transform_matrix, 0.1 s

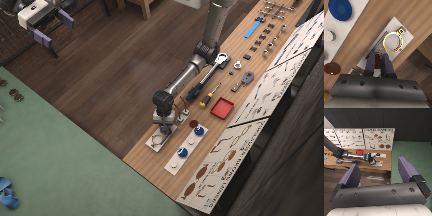R 568 -50 630, -14 85 -51, 98 21 7, 94. L 445 196 58, 30 17 -94, 48 -88 0, 18. Camera 804 602 1070, -37 -41 -84, -61 78 -11
right matrix: -0.167 0.976 -0.143 0.568 0.486 0.207 0.849 -0.050 0.858 0.072 -0.509 0.630; gripper: 0.094
left matrix: 0.822 0.482 0.304 0.445 0.452 -0.876 0.167 0.196 0.347 0.000 -0.938 0.058; gripper: 0.018

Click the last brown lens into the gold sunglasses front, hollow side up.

right matrix: -0.167 0.976 -0.143 0.568 0.486 0.208 0.849 -0.049 0.858 0.072 -0.509 0.630
left matrix: 0.844 0.435 0.313 0.446 0.408 -0.900 0.151 0.207 0.347 0.000 -0.938 0.102; gripper: 0.055
